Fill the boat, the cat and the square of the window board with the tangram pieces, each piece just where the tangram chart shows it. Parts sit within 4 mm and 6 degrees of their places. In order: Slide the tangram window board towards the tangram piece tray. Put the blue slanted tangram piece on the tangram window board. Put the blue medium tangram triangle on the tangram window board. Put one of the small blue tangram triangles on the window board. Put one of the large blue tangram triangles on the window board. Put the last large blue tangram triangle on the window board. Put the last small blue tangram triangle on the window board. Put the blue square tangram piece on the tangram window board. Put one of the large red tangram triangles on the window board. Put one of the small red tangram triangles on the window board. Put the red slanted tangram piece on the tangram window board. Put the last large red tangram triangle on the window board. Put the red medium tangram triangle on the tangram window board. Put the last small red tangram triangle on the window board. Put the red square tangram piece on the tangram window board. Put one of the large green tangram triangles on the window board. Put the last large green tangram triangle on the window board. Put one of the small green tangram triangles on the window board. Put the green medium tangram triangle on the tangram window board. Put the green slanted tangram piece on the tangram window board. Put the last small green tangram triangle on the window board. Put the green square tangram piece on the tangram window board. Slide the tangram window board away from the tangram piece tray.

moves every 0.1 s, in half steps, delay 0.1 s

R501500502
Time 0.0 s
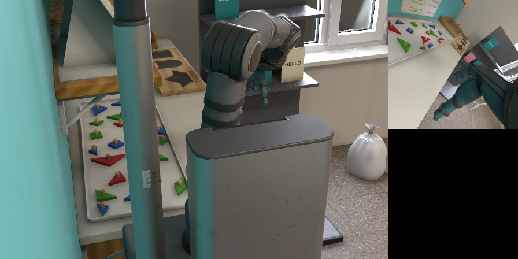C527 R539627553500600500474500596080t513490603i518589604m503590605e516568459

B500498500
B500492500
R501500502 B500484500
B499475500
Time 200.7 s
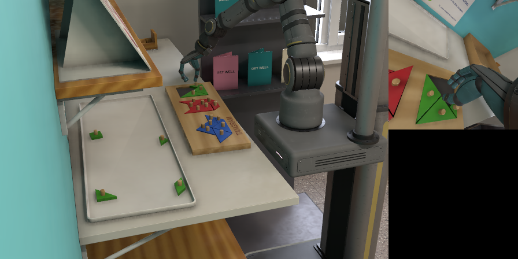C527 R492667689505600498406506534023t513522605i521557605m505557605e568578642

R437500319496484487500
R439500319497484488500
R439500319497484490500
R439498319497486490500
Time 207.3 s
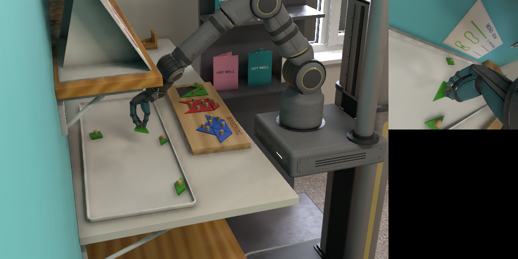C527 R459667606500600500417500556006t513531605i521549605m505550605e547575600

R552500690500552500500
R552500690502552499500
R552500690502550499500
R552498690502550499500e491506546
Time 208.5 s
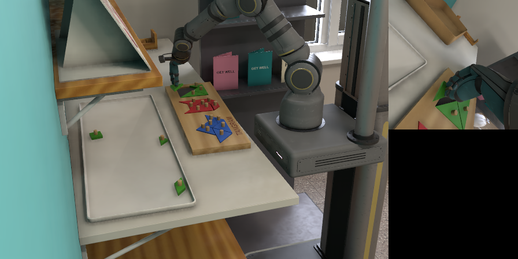C527 R482668691500600499481501598006t513531605i521549605m505550605e541582623

R518512565501518502500
R509506538
R504504518
hold
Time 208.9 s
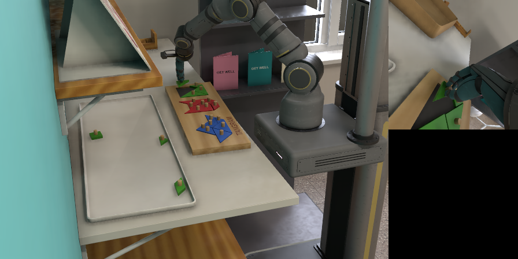C527 R485670702500600499491501600006t513531605i521549605m505550605e539585627

hold
hold
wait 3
R498500496
hold
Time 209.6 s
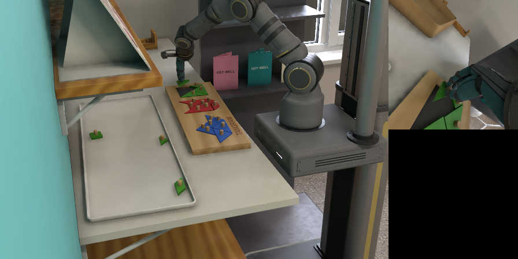C527 R485670702500600500491500600006t513531605i521549605m505550605e539585627

hold
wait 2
R499504494501502497500
R497508490
R497516490
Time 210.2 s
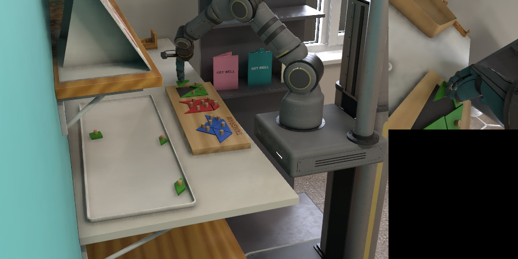C527 R485670702500600500491500600006t513531605i521549605m505550605e538585627

R497520493
R498522496
R499520498
R500518500
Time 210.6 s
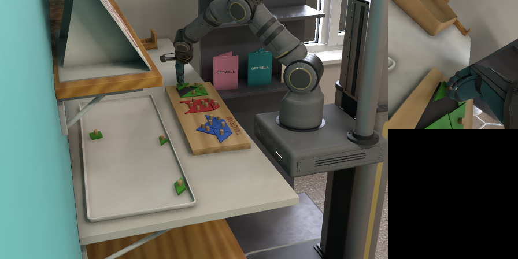C527 R484673700501600500492500600006t513531605i521549605m505550605e537587626

R500514500
R498510501
R496506502
R495504503
